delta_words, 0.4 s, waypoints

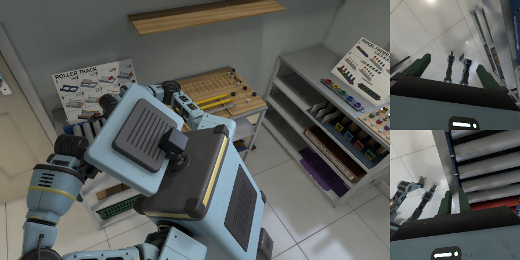R -311 987 804, 0 100 0, -44 0 90, 17. L -309 815 445, 0 100 0, 31 0 95, 110. Base. Camera 1880, 5 75 66, 100 -7 0

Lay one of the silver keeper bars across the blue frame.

R right 1 down 12 away 2 close 9 L right 0
